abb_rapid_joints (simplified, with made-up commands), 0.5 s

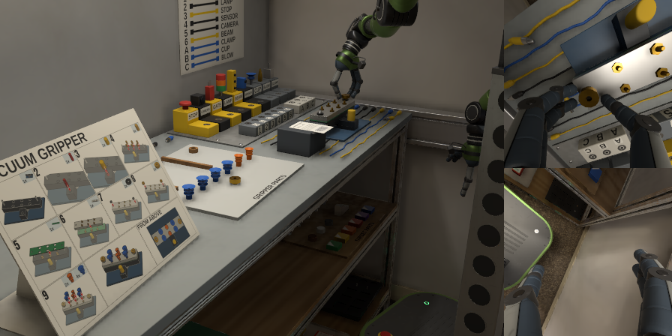R joints 14 -34 74 14 -48 16, 147 -236 720, 44 -24 -87, 64 -60 49, 126, tips 0 -75 146, 12 74 147, -12 74 147. L joints -42 35 45 -36 -97 -65, 530 -98 958, -1 -1 -100, 30 95 -1, 34, tips 0 27 146, 12 -24 147, -12 -23 147. Torso joints 823. Base. Camera -655 1587 1440, 65 -67 -35, -71 -70 1
T_ROB_R: MoveAbsJ [13.7,-34.1,74.4,13.6,-48.0,15.5], v10, fine, tool0;
T_ROB_R: g_MoveTo 126.1;
T_ROB_R: Set_thumb [0.0,-74.9,145.6];
T_ROB_R: Set_index [11.5,73.7,146.7];
T_ROB_R: Set_middle [-11.5,73.7,146.7];
T_ROB_L: MoveAbsJ [-41.8,34.7,45.5,-35.6,-97.3,-65.2], v10, fine, tool0;
T_ROB_L: g_MoveTo 33.8;
T_ROB_L: Set_thumb [0.0,27.5,145.7];
T_ROB_L: Set_index [11.5,-24.1,146.7];
T_ROB_L: Set_middle [-11.5,-22.7,146.7];
Set_torso [823.0];
Set_base [0.0,0.0,0.0];

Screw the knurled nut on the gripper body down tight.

T_ROB_R: MoveAbsJ [13.9,-34.1,74.4,13.6,-48.1,15.3], v10, fine, tool0;
T_ROB_R: Set_thumb [0.0,-74.8,145.6];
T_ROB_R: Set_index [11.5,73.6,146.8];
T_ROB_R: Set_middle [-11.5,73.6,146.8];
T_ROB_L: MoveAbsJ [-40.6,40.5,35.2,-29.3,-102.3,-48.9], v100, fine, tool0;
T_ROB_L: g_MoveTo 32.7;
T_ROB_L: Set_thumb [0.0,25.3,145.7];
T_ROB_L: Set_index [11.5,-24.8,147.0];
T_ROB_L: Set_middle [-11.5,-24.3,146.7];
Set_base [-0.1,-0.1,0.0];
